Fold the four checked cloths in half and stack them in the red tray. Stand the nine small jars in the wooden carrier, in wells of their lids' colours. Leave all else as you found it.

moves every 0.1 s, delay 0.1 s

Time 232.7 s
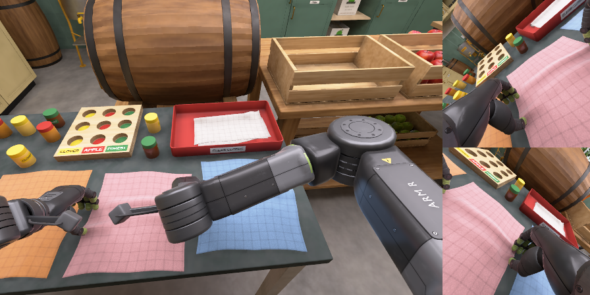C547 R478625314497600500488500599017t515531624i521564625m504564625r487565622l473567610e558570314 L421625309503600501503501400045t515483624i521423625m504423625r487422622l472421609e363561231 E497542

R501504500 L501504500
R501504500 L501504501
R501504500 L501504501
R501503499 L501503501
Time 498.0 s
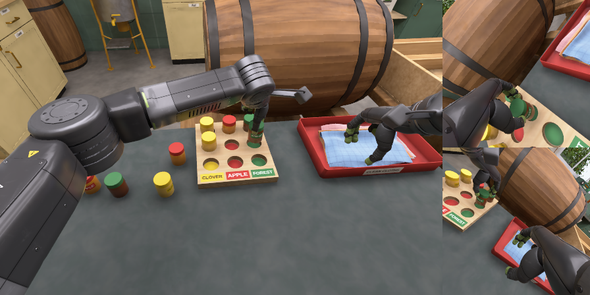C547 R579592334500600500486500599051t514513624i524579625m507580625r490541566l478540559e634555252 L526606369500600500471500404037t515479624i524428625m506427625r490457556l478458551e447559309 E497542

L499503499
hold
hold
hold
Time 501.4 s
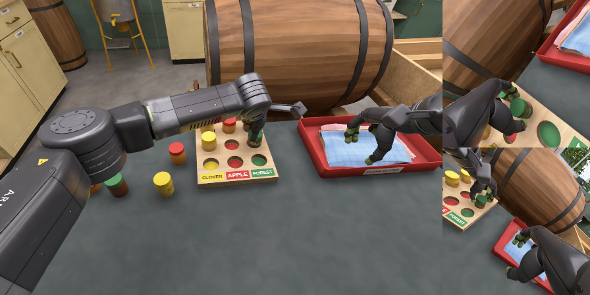C547 R579592334500600500486500599051t514513624i524579625m507580625r490541566l478540559e634555252 L526613369500600500471500404051t515486624i524421625m506420625r490461563l479461559e447563308 E497542

hold
Lr500499501
Lr500499501
Lr500499501
hold
Lr500500501
L499496499
L499491499
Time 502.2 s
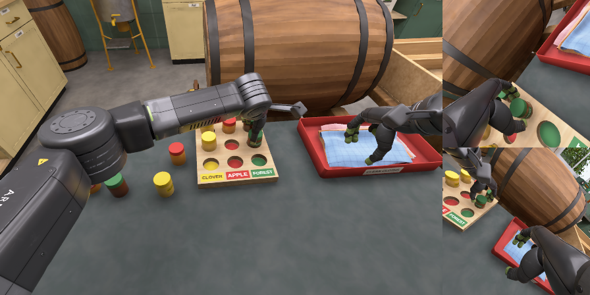C547 R579592334500600500486500599051t514513624i524579625m507580625r490541566l478540559e634555252 L526613369500600500471500404051t515486624i524421625m506420625r490460566l479461560e447563308 E497542

L499484499
L499478499
L493475497
L482478495e481487501
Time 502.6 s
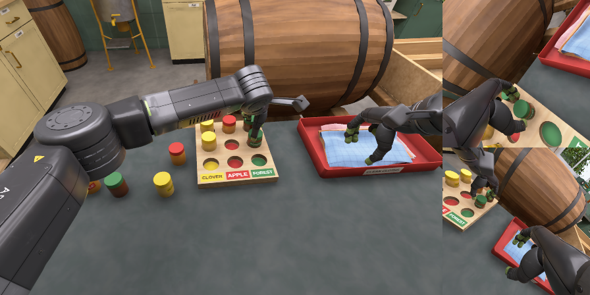C547 R579592334500600500486500599051t514513624i524579625m507580625r490541566l478540559e634555251 L525607369500600500471500404051t515486624i524421625m506420625r490460566l479461560e446559309 E497542

L471483493e470490500
L464491492e464495498
L462497491e463500496
L462500490e463501495
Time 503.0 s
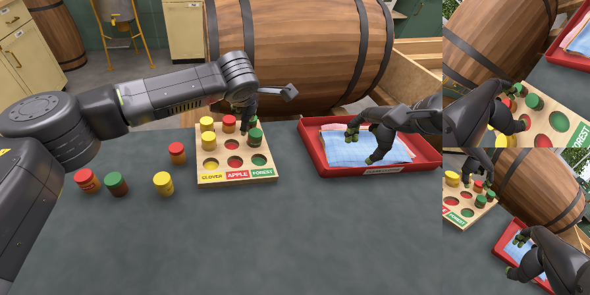C547 R579591334500600500486500599051t514513624i524579625m507580625r490541566l478540559e634555252 L516601367500600500471500404051t515486624i524421625m506420625r490460566l479461560e436556309 E497542

L462499490
L461499491
L461498491
L462499491
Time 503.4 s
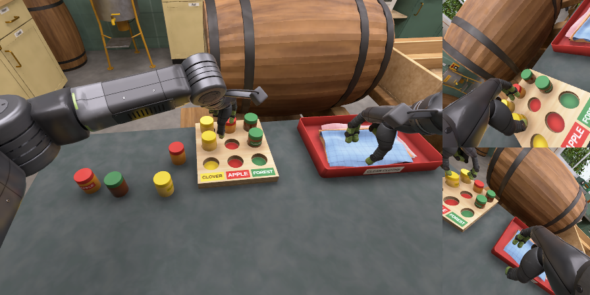C547 R579591334500600500486500599051t514513624i524579625m507580625r490541566l478540559e634555251 L501601363500600501471501404051t515486624i524421625m506420625r490460566l479461560e421557306 E497542

L462499491
L461500491e467499485
L463500491e469498484
L465499492e471498484
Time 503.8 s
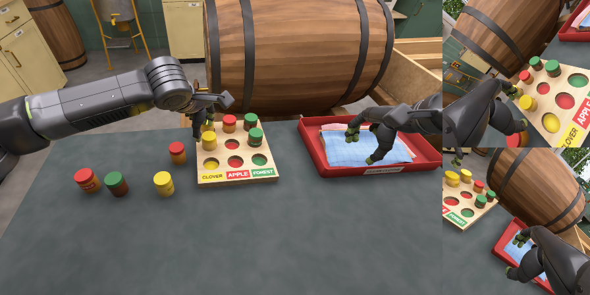C547 R579591334500600500486500599051t514513624i524579625m507580625r490541566l478540559e634555251 L484602359500600500471500404051t515486624i524421625m506420625r490460566l479461560e404557299 E497542

L470499492
L474500493
L479501495
L482505495
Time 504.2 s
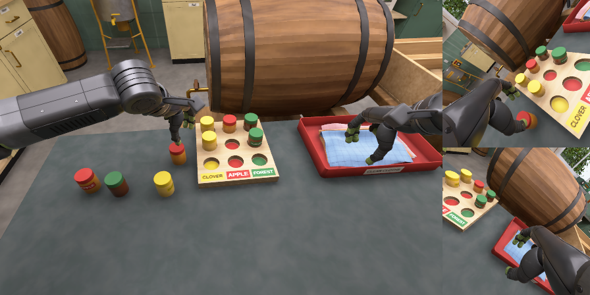C547 R579591334500600500486500599051t514513624i524579625m507580625r490541566l478540559e635555251 L473601357500600500471500404051t515486624i524421625m506420625r490460566l479461560e397557294 E497542

L488507497
L493507498
L498505499
hold
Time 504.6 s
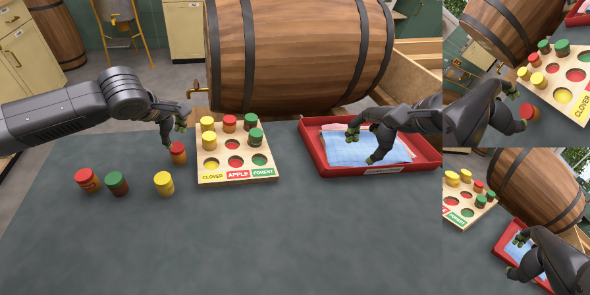C547 R579591334500600500486500599051t514513624i524579625m507580625r490541566l478540559e635555251 L468604356500600500471500404051t515486624i524421625m506420625r490460566l479461560e393559292 E497542

hold
hold
L499501498t500503500i500497500m500498500
L499504498t500504500i500495500m500496500
L499507499
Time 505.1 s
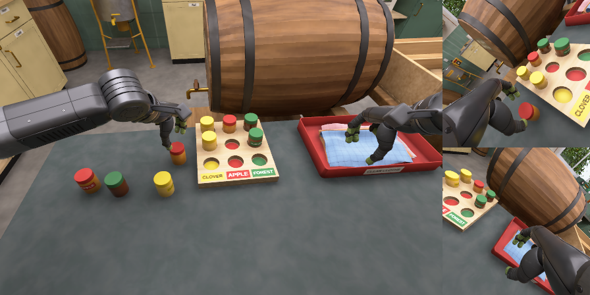C547 R579591334500600500486500599051t514513624i524579625m507580625r490541566l478540559e635555251 L468605356500600500471500404054t515488624i524419625m506419625r490460566l479461560e393560291 E497542

L499509499
L499511499
L499512499
L499512499
